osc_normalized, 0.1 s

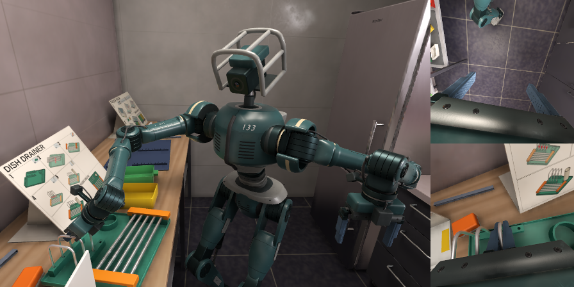R 625 -235 78, 36 -61 -71, -86 -51 0, 5. L 196 460 172, 0 0 -100, -57 82 0, 110. Base. Camera 818 452 604, -74 -57 -35, -62 79 3

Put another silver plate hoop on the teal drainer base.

[0.001, 0.000, 0.006, 0.000, 0.000, 0.000, 0.67, 0.000, 0.000, 0.000, 0.000, 0.000, 0.000, -1.00, 0.000, 0.000, 0.000]
